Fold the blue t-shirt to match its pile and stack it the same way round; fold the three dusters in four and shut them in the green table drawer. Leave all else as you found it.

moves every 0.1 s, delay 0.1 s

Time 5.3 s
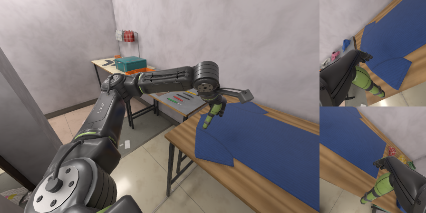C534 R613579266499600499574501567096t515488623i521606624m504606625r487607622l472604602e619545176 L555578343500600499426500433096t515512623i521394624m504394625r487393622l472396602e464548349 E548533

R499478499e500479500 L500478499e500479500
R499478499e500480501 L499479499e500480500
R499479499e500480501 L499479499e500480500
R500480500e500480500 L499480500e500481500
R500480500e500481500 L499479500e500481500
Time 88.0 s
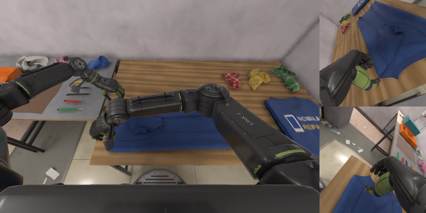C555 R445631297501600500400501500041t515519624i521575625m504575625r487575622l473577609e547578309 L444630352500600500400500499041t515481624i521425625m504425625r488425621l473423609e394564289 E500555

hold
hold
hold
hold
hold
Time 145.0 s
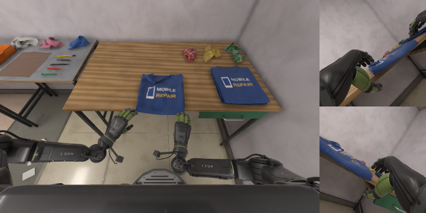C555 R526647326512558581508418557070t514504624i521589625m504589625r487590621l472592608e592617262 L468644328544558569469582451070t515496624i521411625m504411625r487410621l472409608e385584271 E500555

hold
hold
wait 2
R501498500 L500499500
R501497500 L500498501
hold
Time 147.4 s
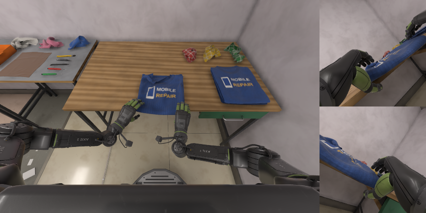C555 R528649343512557581508418557070t514504624i521589625m504589625r487590621l472592608e590614269 L476645346544558569469582451070t515496624i521411625m504411625r487410621l472409608e393588280 E500555

L501499500
R501499499
hold
Rt501505500i500495500m500495500r500494500l500495501 L500499499t500493500i500505500m500505500r500505500l500508501
hold
Rt500505500i500495500m500495500r500494500l500495500 Lt500494500i500505500m500505500r500505500l500506500
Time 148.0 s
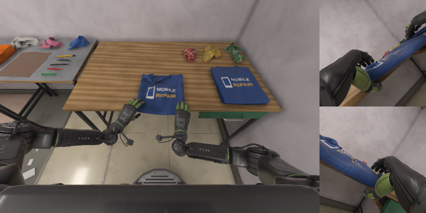C555 R528649344512557581508418557065t515507624i521586625m504586625r487586621l472588609e590614270 L476645346544558569469582451064t515493624i521413625m504413625r487413621l472414609e394588280 E500555

Rt500505500i500495500m500495500r500495500l500496500 Lt500495500i500505500m500505500r500505500l500505500
Ri500495500m500495500r500495500l500496500 Lt500496500i500505500m500505500r500505500l500505500
Rt500504500i500495500m500495500r500495500l500495500 Lt500496500i500505500m500505500r500505500l500505500
Rt500504500i500495500m500495500r500495500l500496500 Lt500496500i500505500m500505500r500505500l500505500
Rt500504500i500495500m500495500r500495500l500496500 Lt500496500i500505500m500505500r500505500l500505500
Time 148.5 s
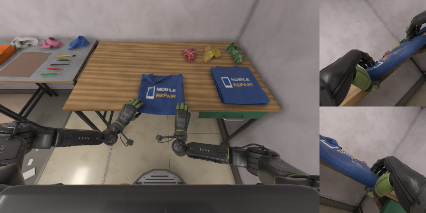C555 R528649344512557581508418557051t515513624i521579625m504579625r487578621l472581609e590614270 L476645346544558569469582451049t515485624i521421625m504421625r488421621l472422609e394588280 E500555

Rt500504500i500495500m500495500r500495500l500495500 Lt500496500i500505500m500505500r500505500l500505500
Rt500504500i500495500m500495500r500495500 Lt500496500i500505500m500505500r500505500l500505500
Rt500504500i500495500m500495500r500495500l500495500 Lt500496500i500505500m500504500r500505500l500505500
Rt500504500i500495500m500495500r500495500l500495500 Lt500496500i500505500m500504500r500505500l500505500
Rt500505500i500495500m500495500r500495500l500495500 Lt500496500i500505500m500504500r500505500l500505500
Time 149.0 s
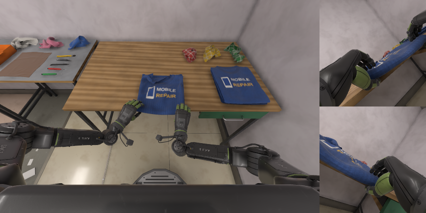C555 R528649344512557581508418557037t515519624i521571625m504571625r487570621l472574609e590614270 L476645346544558569469582451036t515479624i521429625m504429625r488429621l472430609e394588280 E500555

Rt500505500i500495500m500495500r500495500l500495500 Lt500496500i500505500m500504500r500505500l500505500
Rt500505500i500495500m500495500r500496500l500495500 Lt500496500i500505500m500504500r500505500l500505500
Rt500505500i500495500m500495500r500495500l500495500 Lt500496500i500505500m500504500r500505500l501505500
Rt500505500i500494500m500495500r500495500l500495500 Lt500496500i500505500m500504500r500505500l501505500
Rt500505500i500494500m500495500r500495500l500494500 Lt500495500i500505500m500504500r500505500l500505500
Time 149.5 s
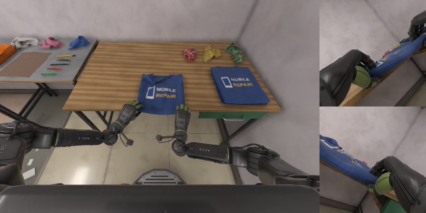C555 R528649344512557581508418557023t515526625i521563626m504563625r487563621l472566609e590614270 L476645346544558569469582451023t515474624i521437626m504435625r488436621l472438609e394588280 E500555

Rt500506500i500494500m500495500r500495500l500494500 Lt500495500i500506500m500505500r500505500l500505500
Rt500506500i500493500m500494500r500495500l501494500 Lt500495500i500506500m500505500r500505500l500505500
Rt500507499i500492499m500494499r500495500l501494500 Lt499495500i500507500m500505500r500505500l500505500
Rt500507499i500491499m500493499r500495500l500494500 Lt499494500i500507499m500505500r500505500l500505500
Rt500507499i500491498m500493499r500495500l500494500 Lt500494500i500508499m500505500r500505500l500505500
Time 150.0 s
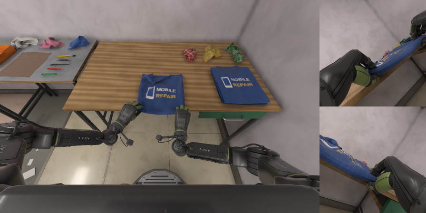C555 R528648344512557581508418557011t515531625i521556627m504557626r487555622l473556609e590614270 L476645346544558569469582451010t515468625i521444626m504442625r487444622l472446609e394588280 E500555

Rt500502499i500491497r501494500l500494500 Lt500493500i500508499m500505500r500506500l500504500
Rt500502499i499495498m500492498r501494500 Lm500506499r500506500
Rt500509498i499493498m500496498 Lt500496499i499504499m500507499r500506499
Rt502526492i498486495m500493496r500496499 Li499503499m500507499
Rt504540483i497478490m501490494 Lm500507499
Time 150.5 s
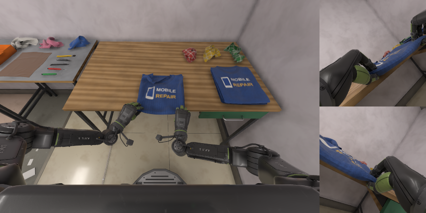C555 R528648345512557581508418557009t515530625i522554627m504554627r487550623l472549609e590614270 L476645347544558569469582451006t515468626i522447627m504447627r487451622l472451609e394588280 E500555

Rt506544477i497473487m501487493 Lt501479494i499510496m500504497
Rt506543477m501486492r502492496 Lt503462486i498516493m501507495
Lt506450474i497523488m501511492
Rt506543477i497471486m504485493 Lt506451474m501513492
Li496524488
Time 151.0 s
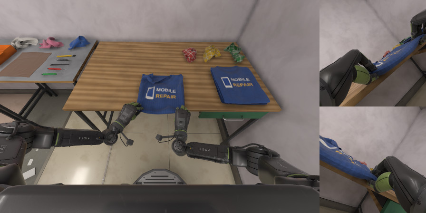C555 R528648345512557582508418556005t515534624i521555627m501553626r487550623l472549609e590614270 L476645347544557569470582451003t515466626i522448626m504448626r487451622l472451609e394588280 E500555

hold
Rm502484492
Li497527486m501514492
hold
hold
Lt506454474m504514493
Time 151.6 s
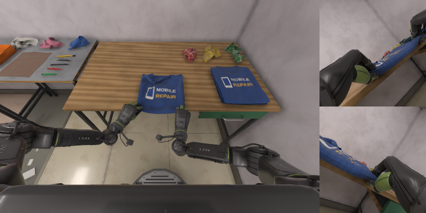C555 R528648345512557582508418556005t516535624i521555627m504554627r487550623l472549609e590614270 L476645347544558569469582451002t515464626i521447626m501448626r487451622l472451609e394588280 E500555

hold
hold
Li497528486
Lt506453474
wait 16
R500500499 L500497499
R500497499 L500495499
R501492499 L500491500
R501486500i497470485 L500488500
R500482500e505495505 L500485499e495491501
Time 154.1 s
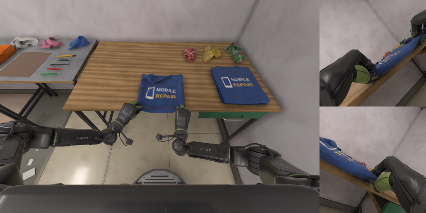C555 R528646345512557581508418557004t516535624i521555627m504554627r487549622l472549609e591613270 L476643347544558569469582451002t515464626i521447627m501448626r487451622l472451609e393587280 E500555

R500480501e505494507 L501483498e495490501
R500478502 L500480500e494489500
R501475503 L500478502
R501472505499500501500 L500475505499500501500
R501470508498500501500 L501473507
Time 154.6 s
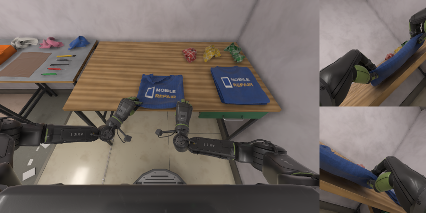C555 R528635346512558581508418557004t516535624i521555627m504553627r487549622l472549609e594610273 L476633347544558569469581451002t515464626i521447627m501448626r487451622l472451609e389582280 E500555

R501468510498500500500 L501469509498500501500
R500467510497500500500e503489514 L500467511497500501500
R500464512497500501500e502487516 L500465512497500502500e494478504
R501464513497500501500e501487515 L501465513497500502500e495477505
R501465514497500501500e500487515 L501465514497500502500e497478505
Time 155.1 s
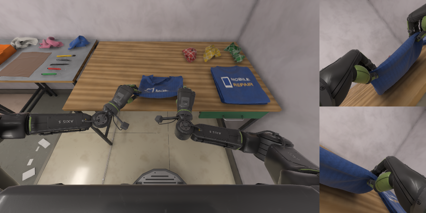C555 R528617352511562577509422562004t516535624i521555627m504553627r487548622l472549609e596605278 L476616353542562566467578447002t515464626i521447627m501448626r487451622l472451609e385572280 E500555

R501465514497500500500e499487515 L500466515498500502500e498478505
R501465514497500500500e498487515 L500467514498500502500
R501467513498500501500e497486515 L501468514497500501500
R500469514498500501500 L501469515498500501500
R500469515498500501500 L501469516498500502500
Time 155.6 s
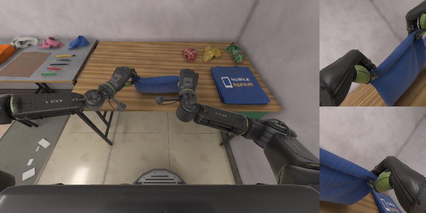C555 R528600360510567574509426566004t516535624i521555627m504553627r487548622l472549609e596597286 L476599361540567562464574443002t515464626i521447627m501448626r487451622l472451609e384560282 E500555

R501470517498500500500 L501470517
R501470518498500500500 L501471518498500501500
R501470519498500501500e494482516 L500471520498499501500
R501471520498500501500e494481516 L500471520498499502500
R501471520498500501500e493482515 L501471520498500502500
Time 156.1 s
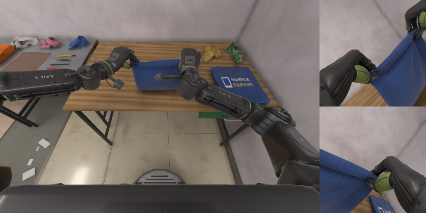C556 R528584371510570570510429570004t516535625i521555627m504553627r487548622l472549609e593590294 L476584371538570560463571440002t515464626i521447627m501448626r487451622l472451609e386549286 E500555

R501471520498500501500 L501472520498500501500
R501471519498500500500 L500472519499500501500
R501472517498501500500 L500473518499500501500e513473507
R501473516 L500473517498500501500
R501474514499500501500 L501473515498500501500
